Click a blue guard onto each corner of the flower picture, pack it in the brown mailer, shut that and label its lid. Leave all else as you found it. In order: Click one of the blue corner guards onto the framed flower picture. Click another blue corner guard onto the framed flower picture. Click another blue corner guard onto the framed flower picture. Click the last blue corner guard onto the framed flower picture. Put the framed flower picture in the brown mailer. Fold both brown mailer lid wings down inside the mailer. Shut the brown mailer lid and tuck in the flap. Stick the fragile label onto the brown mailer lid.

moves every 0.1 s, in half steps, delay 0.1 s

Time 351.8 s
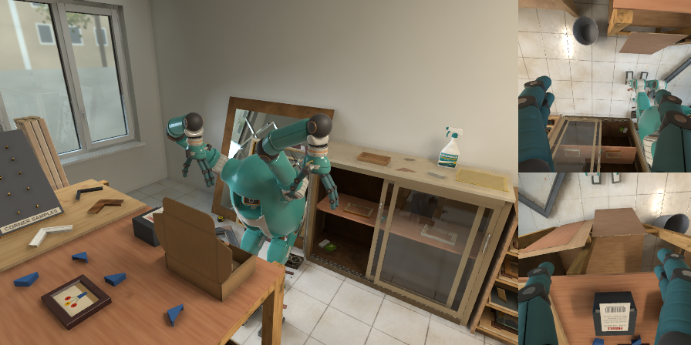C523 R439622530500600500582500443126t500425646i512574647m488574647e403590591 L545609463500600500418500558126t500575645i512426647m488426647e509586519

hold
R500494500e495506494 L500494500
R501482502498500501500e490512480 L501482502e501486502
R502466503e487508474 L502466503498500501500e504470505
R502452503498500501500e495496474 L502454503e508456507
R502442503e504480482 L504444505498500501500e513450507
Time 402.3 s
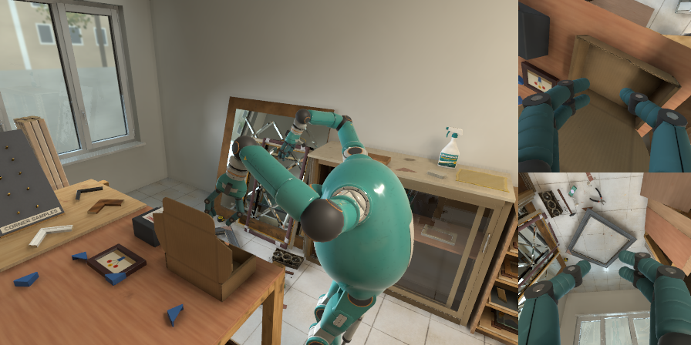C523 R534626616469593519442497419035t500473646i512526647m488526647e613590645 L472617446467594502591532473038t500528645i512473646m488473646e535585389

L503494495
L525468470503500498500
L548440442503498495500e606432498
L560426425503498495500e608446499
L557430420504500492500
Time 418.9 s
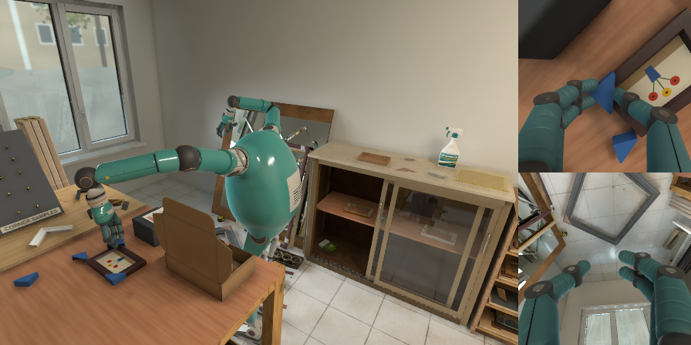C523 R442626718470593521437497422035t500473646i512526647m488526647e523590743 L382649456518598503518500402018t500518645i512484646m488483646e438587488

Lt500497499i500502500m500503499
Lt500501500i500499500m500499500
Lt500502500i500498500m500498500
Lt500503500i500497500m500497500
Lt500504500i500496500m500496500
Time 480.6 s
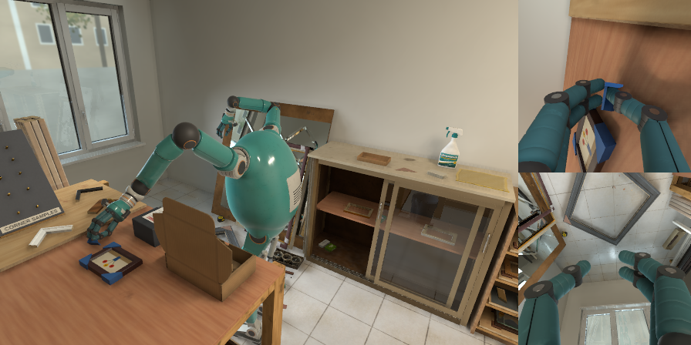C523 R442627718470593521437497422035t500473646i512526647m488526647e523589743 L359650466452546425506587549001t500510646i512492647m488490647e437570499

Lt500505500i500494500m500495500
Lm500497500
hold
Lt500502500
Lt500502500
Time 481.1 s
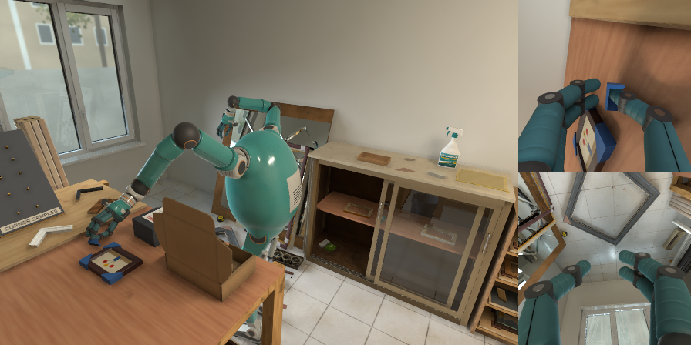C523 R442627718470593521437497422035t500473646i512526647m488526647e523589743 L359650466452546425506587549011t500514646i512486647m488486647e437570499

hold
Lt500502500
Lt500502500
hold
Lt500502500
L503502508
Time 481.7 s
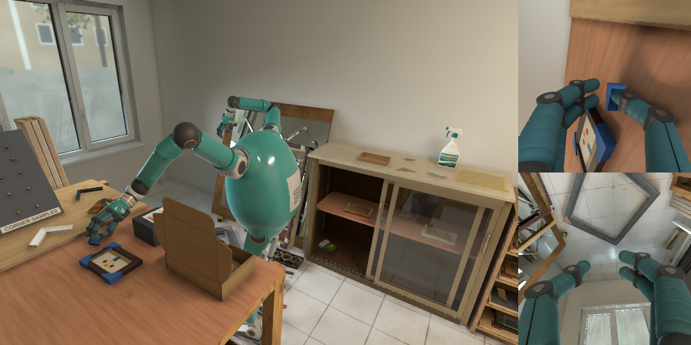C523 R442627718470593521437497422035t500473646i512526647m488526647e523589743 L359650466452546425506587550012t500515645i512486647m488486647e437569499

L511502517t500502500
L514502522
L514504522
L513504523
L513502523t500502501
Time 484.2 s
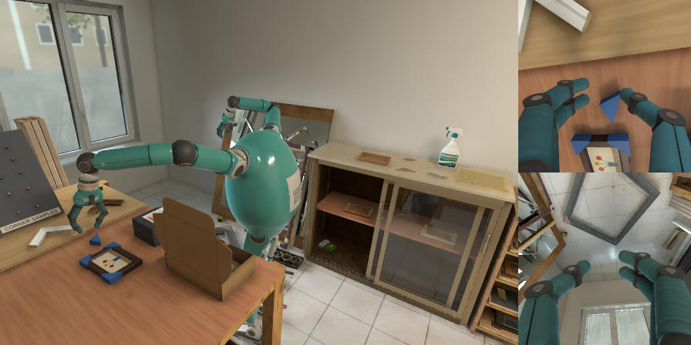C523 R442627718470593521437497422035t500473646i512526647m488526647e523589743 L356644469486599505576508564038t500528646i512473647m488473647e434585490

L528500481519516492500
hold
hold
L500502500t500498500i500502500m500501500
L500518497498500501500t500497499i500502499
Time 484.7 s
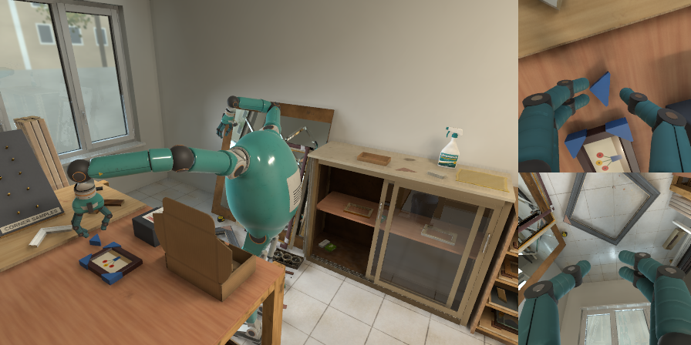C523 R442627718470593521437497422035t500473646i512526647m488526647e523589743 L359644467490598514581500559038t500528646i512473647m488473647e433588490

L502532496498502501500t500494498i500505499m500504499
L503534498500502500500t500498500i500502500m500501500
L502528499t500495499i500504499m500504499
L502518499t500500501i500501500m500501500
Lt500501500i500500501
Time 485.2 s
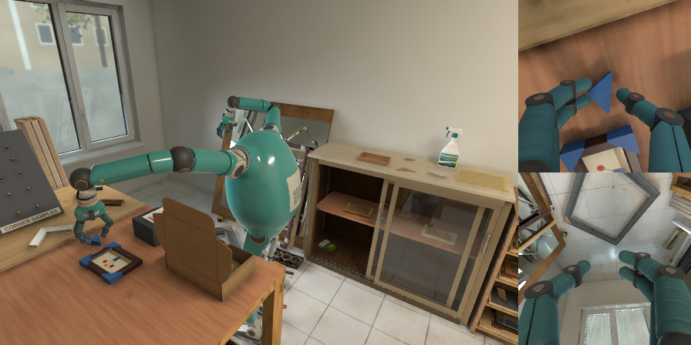C523 R442627718470593521437497422035t500473646i512526647m488526647e523589743 L360652466490598514582500558029t500522645i512477646m488476646e433588489

Lt500503501i500499501
Lt500497500i500503500m500503500
Li500506500m500504501
Lt500495500
Lt500496500i500505500m500504500
Lt500496501i500506500m500505500
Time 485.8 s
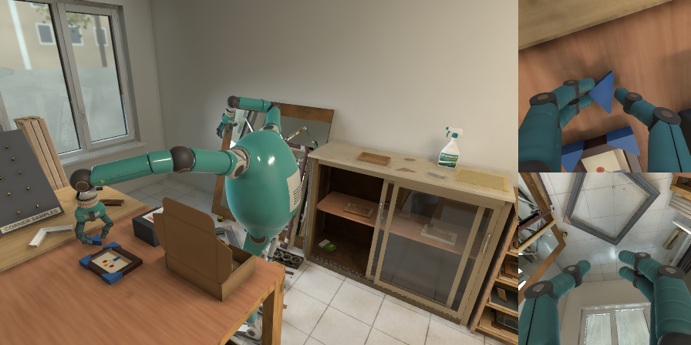C523 R442627718470593521437497422035t500473646i512526647m488526647e523589743 L360652466490598514581500558023t500520645i512481647m488479647e433588489

Lt500501500i500506500m500506500
Lt500498499i500502499m500502499
Lt500494497i500504498m500503498
Lt500488495i500505497m500505497
Lt500488496i500507498m500507498
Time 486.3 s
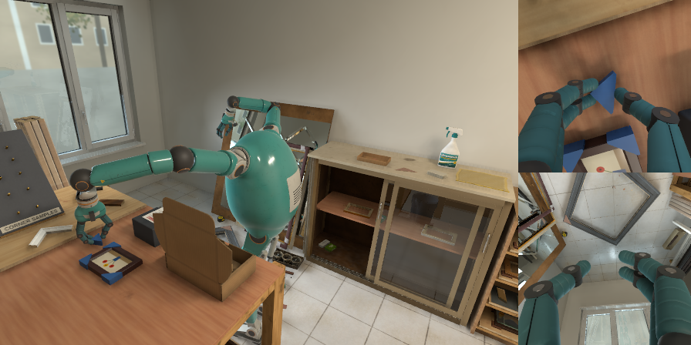C523 R442627718470593521437497422035t500473646i512526647m488526647e523589743 L360651466490598514581500558020t500520645i512484647m488482647e433588489

Li500507498
Li500507497m500508498
Lt500491497i500508497
hold
hold
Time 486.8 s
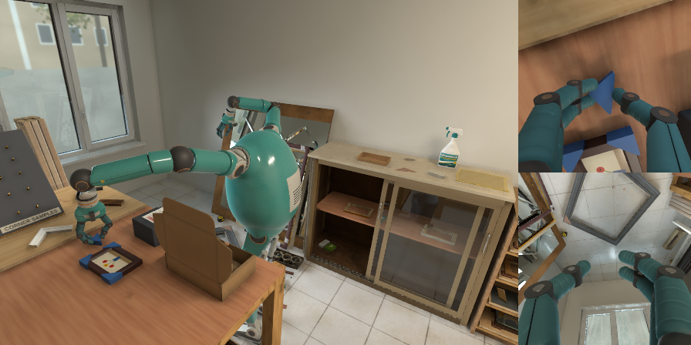C523 R442627718470593521437497422035t500473646i512526647m488526647e523589743 L360651466490598514581500558018t500517645i512484646m488481647e433588489

L498482501499490498500
L497466500499478496500
L497474500499458493500
L497496500499440488500
L498502494497430487500
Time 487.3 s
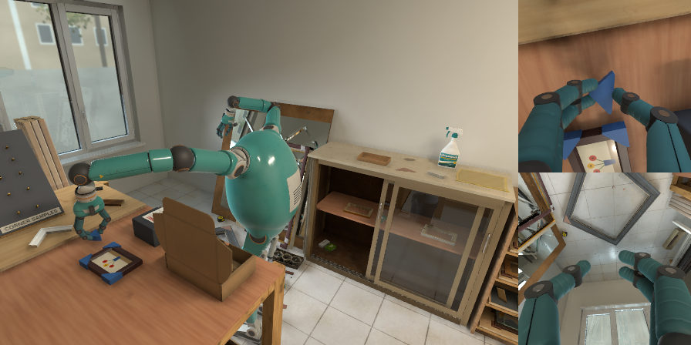C523 R442627718470593521437497422035t500473646i512526647m488526647e523589743 L359647466491599511566498575018t500518645i512484646m488481647e433588490

L499496488497428490500
L502492486495428491500
L504490482494428492500
L508488478495428494500
L513484475495426494500
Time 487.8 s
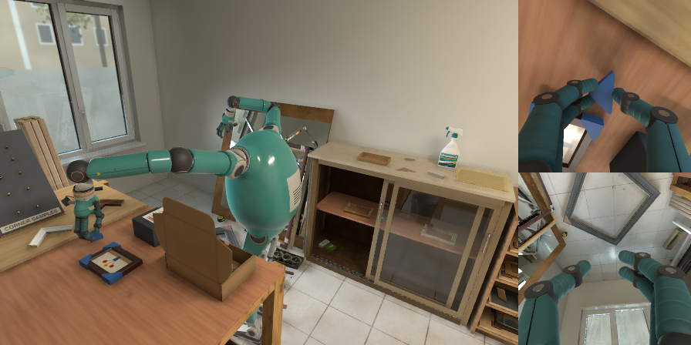C523 R442627718470593521437497422035t500473646i512526647m488526647e523589743 L360645463494600504505497600018t500518645i512484646m488481647e432589490

L521482471493426495500
L528484471493428495500
L534486468493428498500
L540488466493428498500
L550488466492428499500
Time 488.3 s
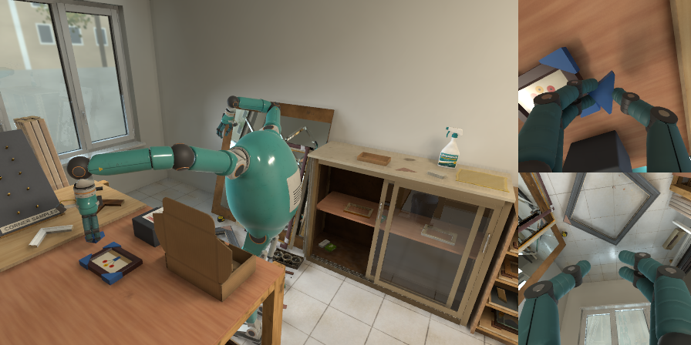C523 R442627718470593521437497422035t500473646i512526647m488526647e523589743 L366642455497600497447501585018t500518645i512484646m488481647e434585490

L560492466490428500500
L571496467491426502500
L579500468492426503500
L591506467491428505500
L602512468490430503500
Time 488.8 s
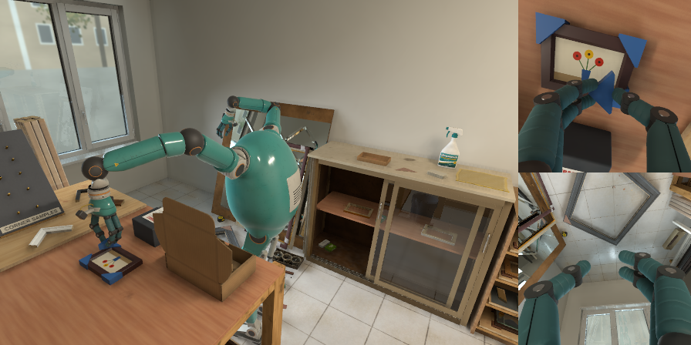C523 R442627718470593521437497422035t500473646i512526647m488526647e523589743 L383640446501599489405504532018t500518645i512484646m488481647e443572494

L609518473491434505500
L604520477491440505500
L566514487494462502500
L522506496
hold
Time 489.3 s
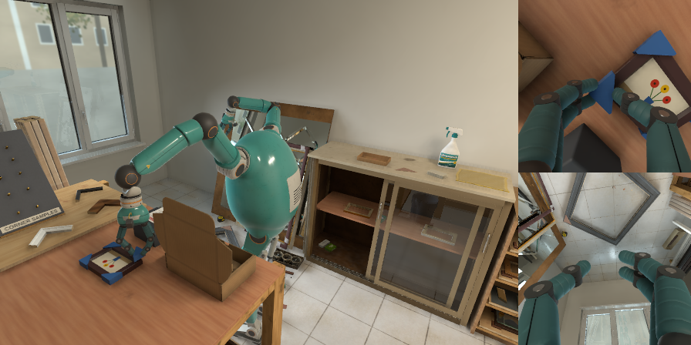C523 R443627718470593521437497422035t500473646i512526647m488526647e523589743 L408644439504598483403500477018t500518645i512484646m488481647e453561500

L497500500
hold
hold
L498502501
L496506501
L496510501
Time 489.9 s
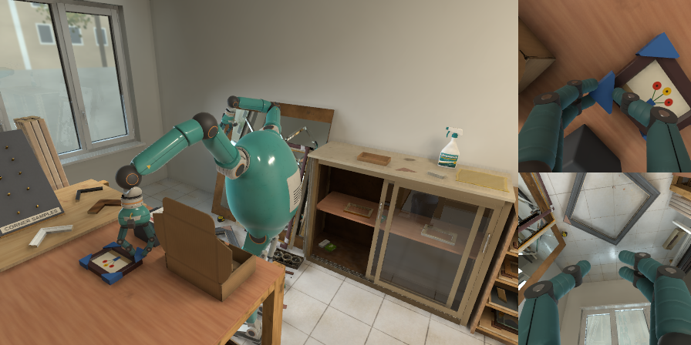C523 R442627718470593521437497422035t500473646i512526647m488526647e523589743 L408645439504598483402500478018t500518645i512484646m488481647e453561500

L496510501
L497510500
L498510501
L500510500
L500510500
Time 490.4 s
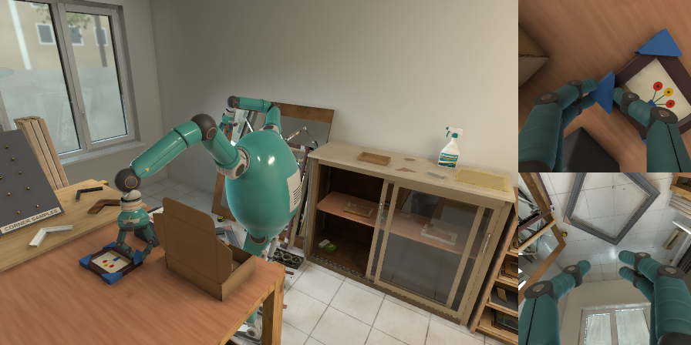C523 R442627718470593521437497422035t500473646i512526647m488526647e523589743 L407647439504598483402500478018t500518645i512484646m488481647e452562499

L500510500
L500512500
L500512500
L500500500t500492497m500509496
hold
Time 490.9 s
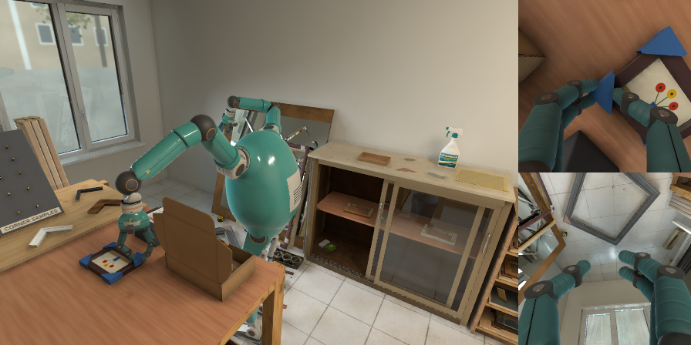C523 R442627719470593521437497422035t500473646i512526647m488526647e523589743 L407649439504598483402500478018t500517644i512484646m488481647e452563498

hold
hold
hold
hold
L500498500
L500496500
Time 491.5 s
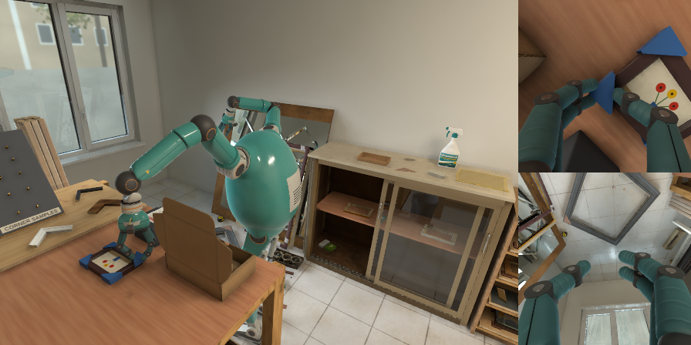C523 R442627718470593521437497422035t500473646i512526647m488526647e523589743 L407649439504598483402500478018t500518645i512484646m488482646e452563499

L494496499
L490498497
L490500497
L490500497
L492502499
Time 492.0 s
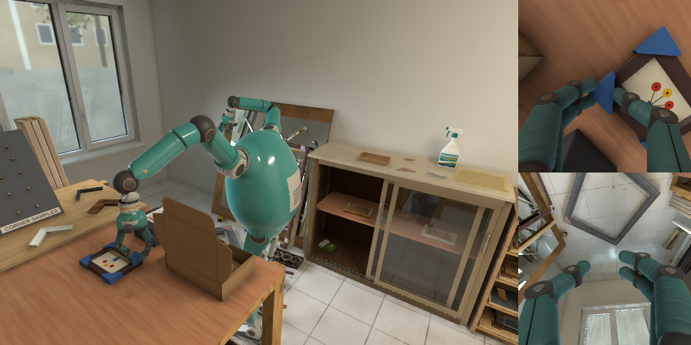C523 R442627718470593521437497422035t500473646i512526647m488526647e523589743 L405648439504598483402501478018t500518645i512484646m488482646e451563498

L497506500t500493498i500506498m500506498
Lt500498499i500502499m500502499
L500502500t500501500i500499500m500499500
Lt500502500i500498500m500498500
Lt500503500i500497500m500497500
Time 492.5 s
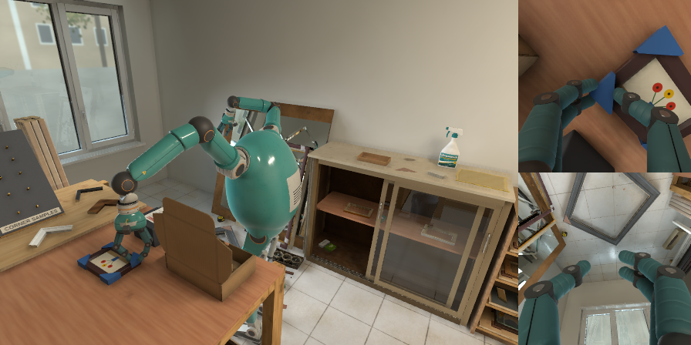C523 R442627718470593521437497422035t500473646i512526647m488526647e523589743 L404649439504598483402501478020t500519645i512483646m488481646e450564498

Lt500504500i500496500m500496500
Lt500506500i500491500m500493500
Li500493500m500496500
hold
Lt500502500
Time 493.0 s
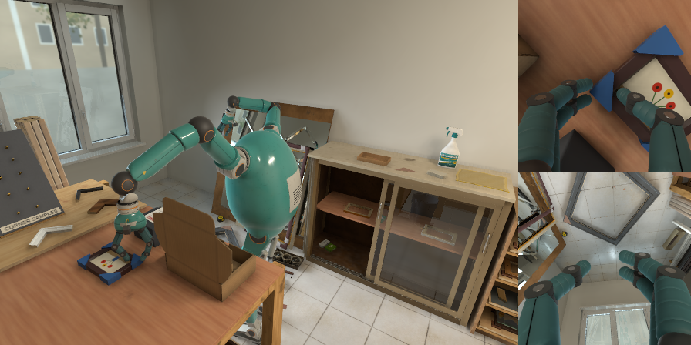C523 R442627718470593521437497422035t500473646i512526647m488526647e523589743 L404649439504598483402500478033t500525645i512476646m488475646e450564498

hold
hold
L493486498504500502500
L486474496508500504500
L470482491519500505500
L459498489529500508500e478564456
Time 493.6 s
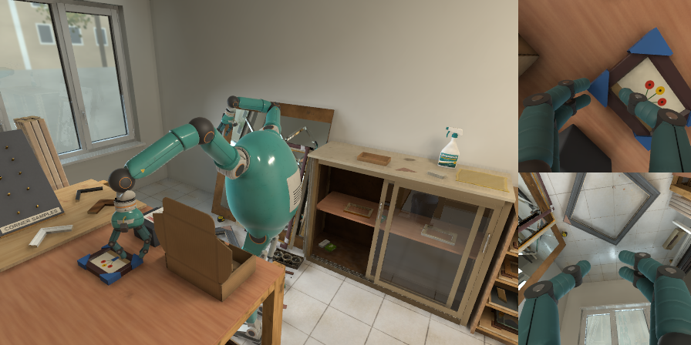C523 R442627718470593521437497422035t500473646i512526647m488526647e523589743 L402646438503599487402500478036t500527645i512474646m488475646e450565497

L468504492522500506500e483554465
hold
hold
hold
hold
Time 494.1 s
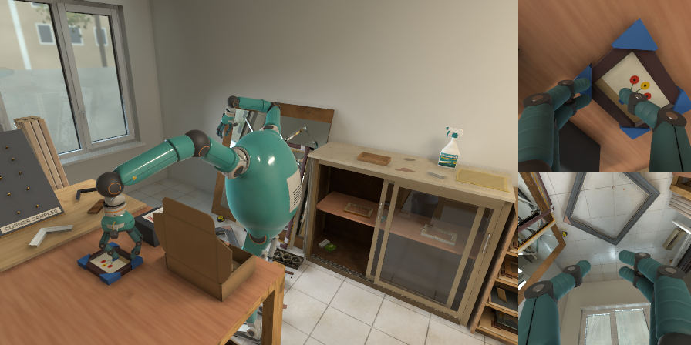C523 R442627718470593521437497422035t500473646i512526647m488526647e523589743 L397646437500600500402500478036t500527645i512474646m488475646e447574491

L499502498
L499506498
L497510500
L497510500e502510493
L497510500e504510492
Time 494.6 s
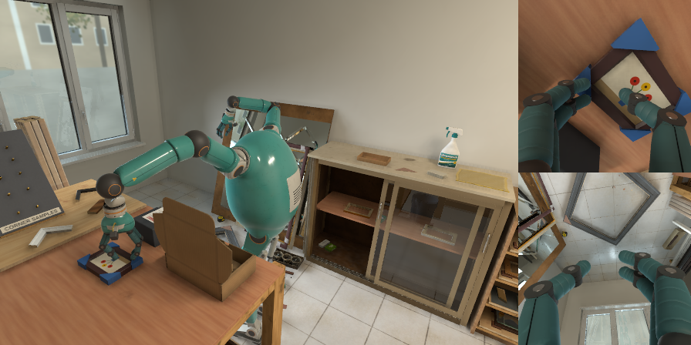C523 R442627718470593521437497422035t500473646i512526647m488526647e523589743 L397647437500600500402500478036t500527645i512474646m488475646e447574491

L497510500e501506494
L499510498
L496514498m500499501
L496518498i500500501
L494522499
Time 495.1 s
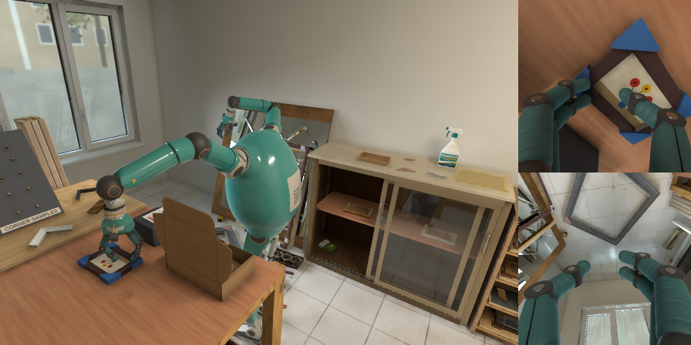C523 R443627719470593521437497422035t500473646i512526647m488526647e523589743 L397649437500600500403500477036t500527645i512474646m488475646e447576490

L494526499
L493528498
L493532498
L490536497
L490542497i500499502m500498502
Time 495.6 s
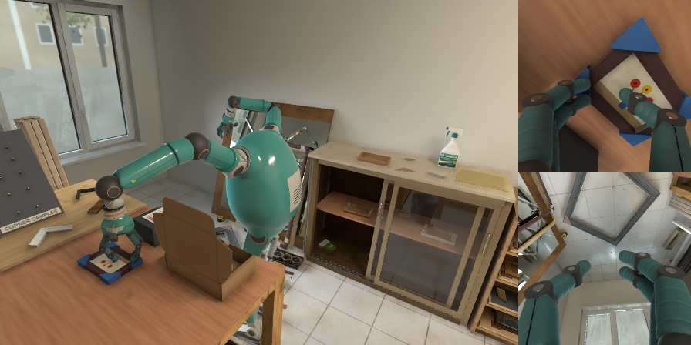C523 R443627719470593520437497422035t500473646i512526647m488526647e523589743 L397649437501600499403501477035t500527645i512474645m488475645e446577489

L489546496m500498503
L496506495500500500500i500499503
L498506497501502502500
Li500499502
hold
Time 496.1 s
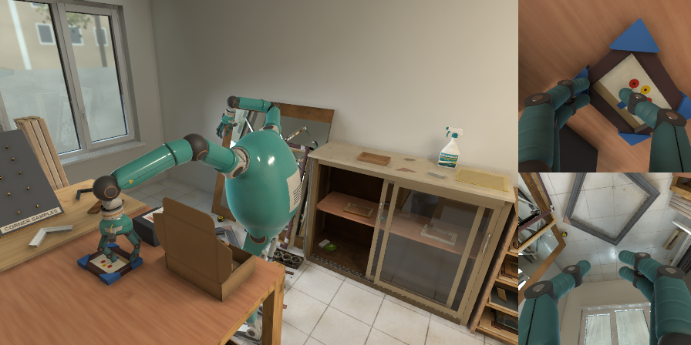C523 R442627718470593521437497422035t500473646i512526647m488526647e523589743 L396648437502600500403502477037t500527645i512473647m488473647e446577489

hold
hold
L497502502498524504500
L494494502498550504500
L493492501497566505500i500501499
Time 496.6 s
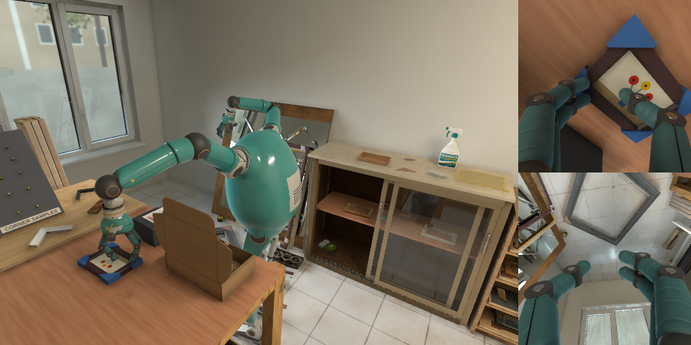C523 R442627718470593521437497422035t500473646i512526647m488526647e523589743 L396648437500600499400500495037t500527645i512473648m488473648e447576490

R500500500 L493492501495574504500m500500499
L494492502494576502500m500501499
L491494502494576502500
L491496502493578501500
L491496502494578499500
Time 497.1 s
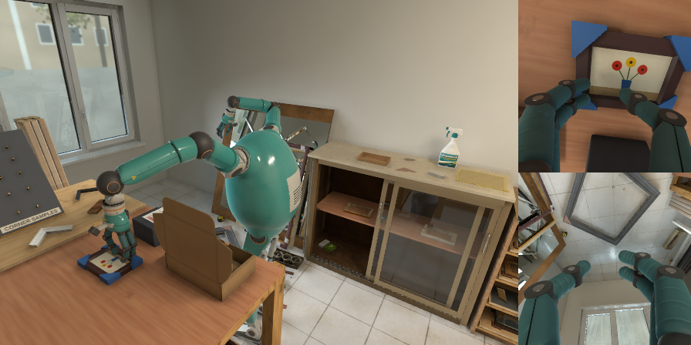C523 R442627718470593521437497422035t500473646i512526647m488526647e523589743 L394646437496600495416500554036t500527645i512474647m488474647e450575489

L491496502493576498500
L493496501492576499500
L493496501492578499500
L493496501490578497500
L491496502491576495500
